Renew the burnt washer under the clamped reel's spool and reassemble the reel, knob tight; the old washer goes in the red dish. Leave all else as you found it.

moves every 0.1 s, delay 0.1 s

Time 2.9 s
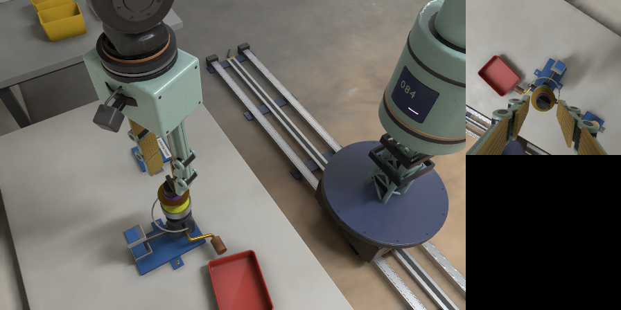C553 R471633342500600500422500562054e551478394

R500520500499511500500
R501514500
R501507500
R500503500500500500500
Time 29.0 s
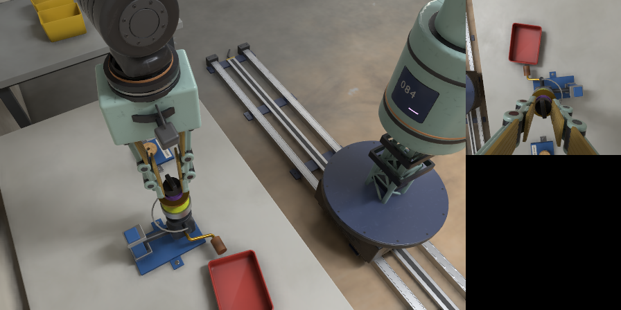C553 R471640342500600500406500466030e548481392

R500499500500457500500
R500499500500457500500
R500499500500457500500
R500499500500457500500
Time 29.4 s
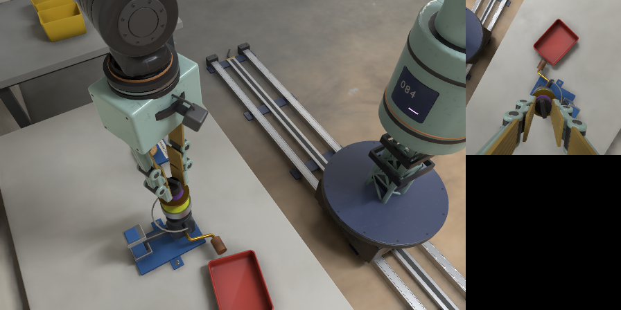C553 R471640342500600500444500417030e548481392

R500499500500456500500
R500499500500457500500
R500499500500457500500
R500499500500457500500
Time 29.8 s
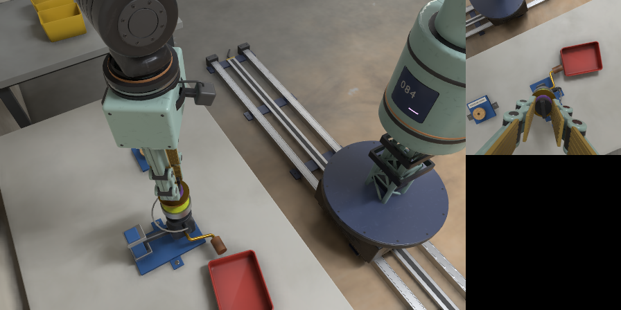C553 R471640342501600500502500400030e548481392

R500499500500457501500
R500499500499457500500
R500499500499457500500
R500499500500457500500
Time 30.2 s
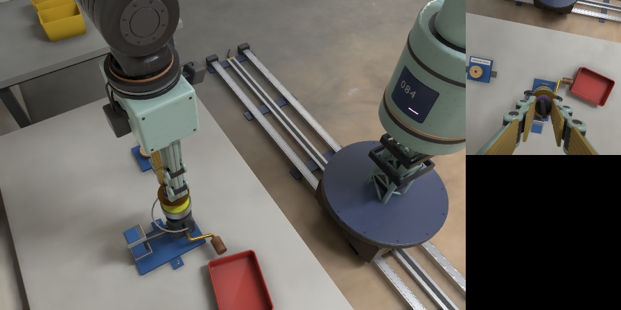C553 R471640343500600500566500425030e548481392

R500499499500457500500
R500500499500457500500
R500500500500457500500
R500500500499457500500
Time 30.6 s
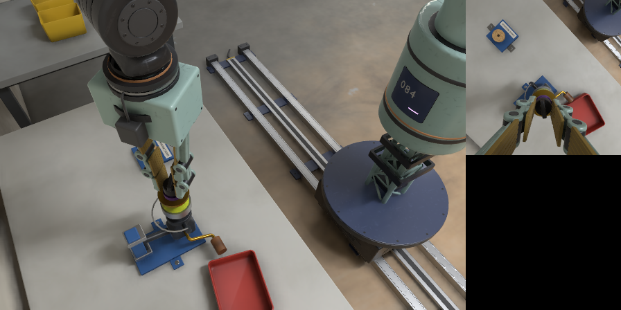C553 R471640343500600500595500470030e548481392

R500500500499456500500
R500499499500456500500
R500499499500457500500
R500499499500457500500
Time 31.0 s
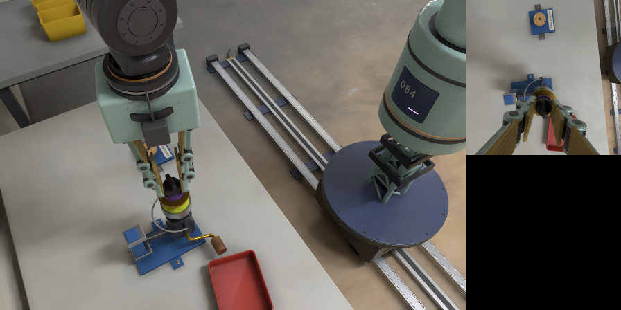C553 R471640342501600500592499539030e548481392

R500499500499457500500
R501499499500457500500
R501499500499457500500
R501500499500457500500
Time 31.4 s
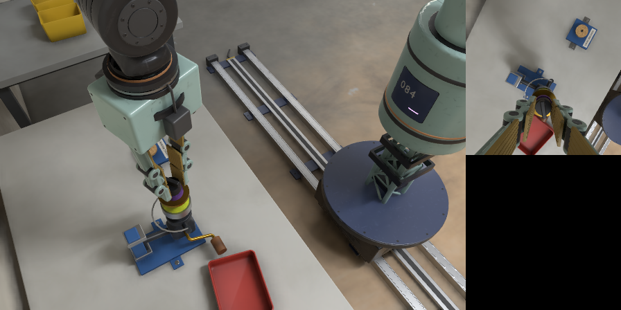C553 R471640342500600500559499581030e548481392

R501499500499457500500
R501499500500457500500
R501499500499457500500
R501499500500457500513
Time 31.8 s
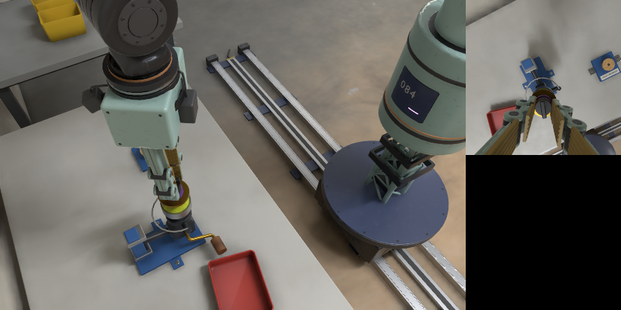C553 R471640342500600500501500600030e548481392

R501500500500468500500
R501500500500484500500
hold
hold
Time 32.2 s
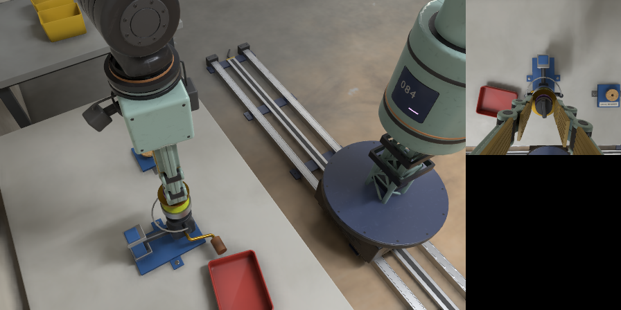C553 R471639342500600500464500593043e549481392

hold
R500500500500517500500
R500500500500534500500
R500500500500543500500
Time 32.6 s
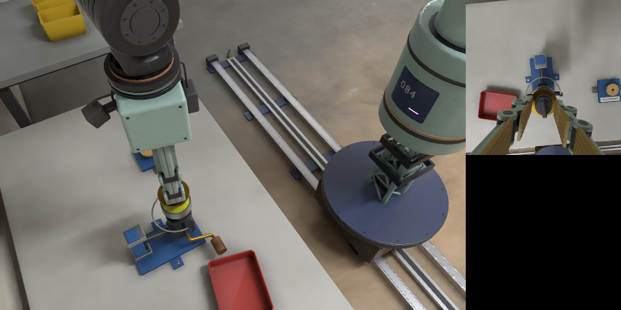C553 R471640342500600500478500598043e548481392

R499500500500543500500
R499500500500542500500
R500500500500542500500
R501500500500542500500
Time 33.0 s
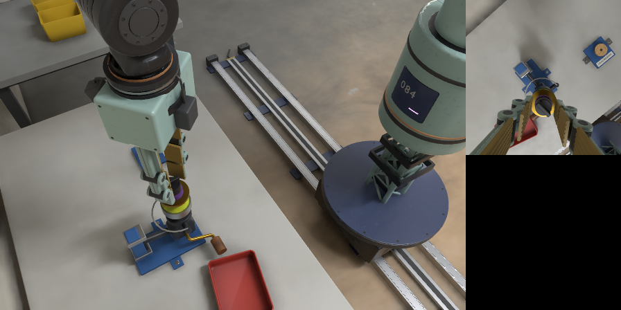C553 R471640342500600500546500589043e548481392

R500500500500543500500
R500500500500542500500
R500500500500542500500
R500500500500542500500
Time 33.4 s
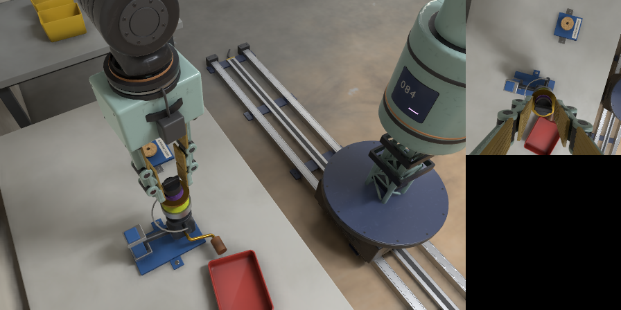C553 R471640342500600500585500553043e548481392

R500500500500542500500
R500500500500542500500
R500499500500542500500
R500500499500543500500
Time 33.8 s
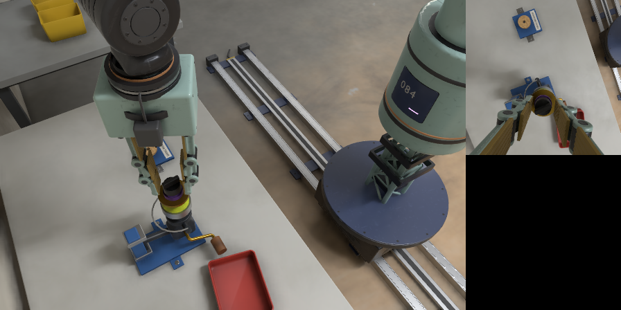C553 R471639342500600500600500495043e549481392

R500500500500543500500
R500500500500542500500
R500500500500542500500
R500500500500542500500
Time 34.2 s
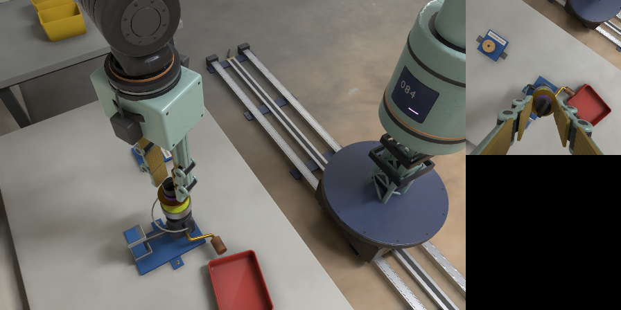C553 R471639342500600500579500438043e549481392

R500500500500542499500
R500500500500542500500
R500500500500542500500
R501500500500542500500
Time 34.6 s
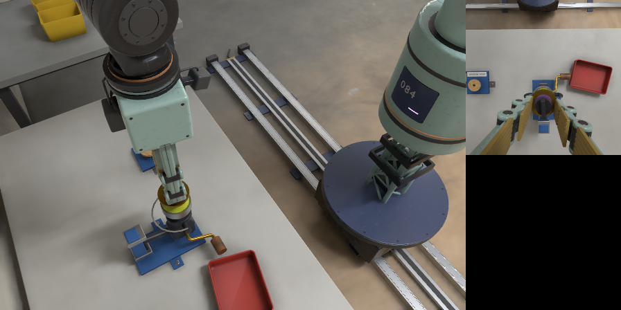C553 R471640342500600500529500404043e548481392

R500500500500542500500
R500500500500542500500
R500500500500542500500
R500500500500542500500
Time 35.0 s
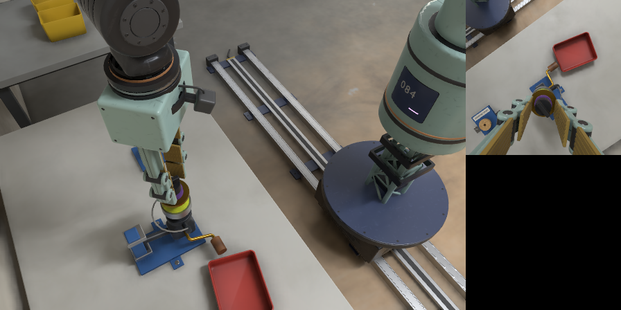C553 R471639342500600500469500405043e548481392

R500500500500542500500
R500500500500542500500
R500500500500542500500
R500500500500542500500
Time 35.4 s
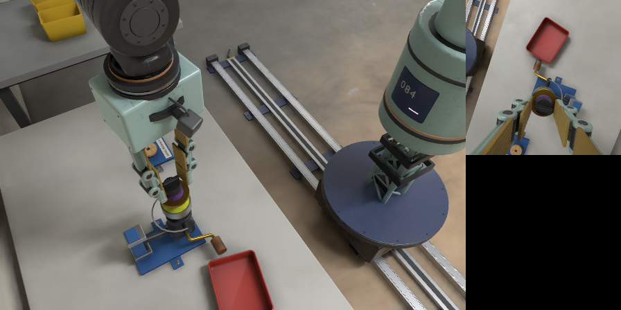C553 R471639342500600500420500440043e548481392

R500500500500543500500
R500500500500537500500
R500500500500527500500
R500500500500515500500
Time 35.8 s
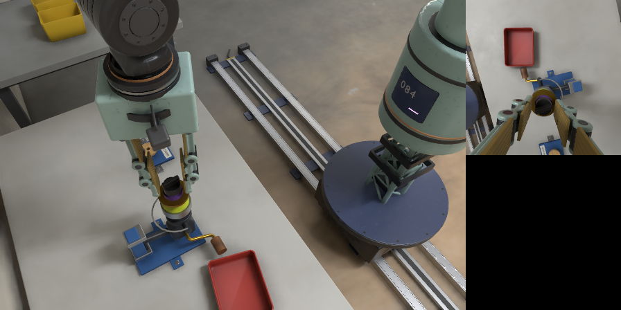C553 R471639342500600500400500492043e548481392

R500500500500506500500
hold
hold
R500500500500500500460
R500500500500500500460
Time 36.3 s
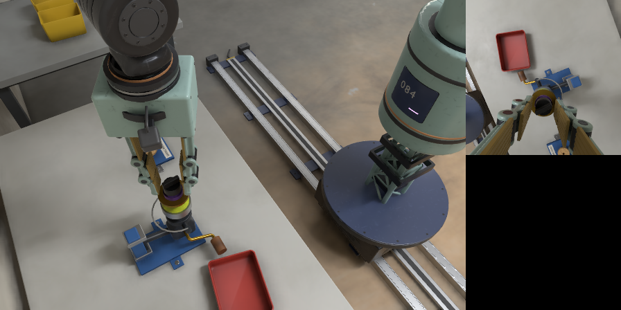C553 R471639342500600500400500501043e548481392

R500500500500500500460
R500500500500500500460
hold
hold
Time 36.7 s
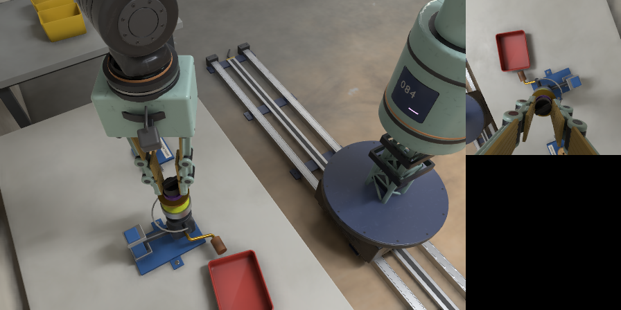C553 R471639342500600500400500501030e548481392

R500500500500491500500
R500499500500475500500
R500499500500462500500
R500499500500458500500
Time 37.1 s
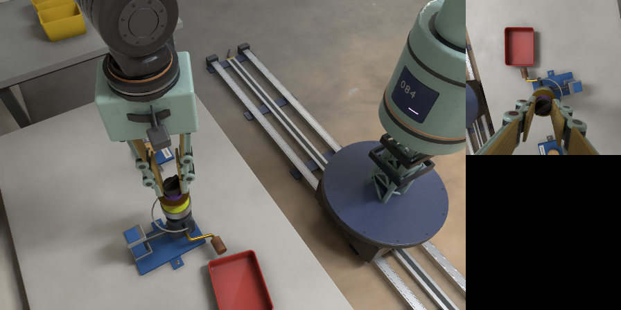C553 R471639342500600500404500471030e548481392

R500499500500458500500
R500499500500458500500
R500499500499458500500
R500499500500459500500
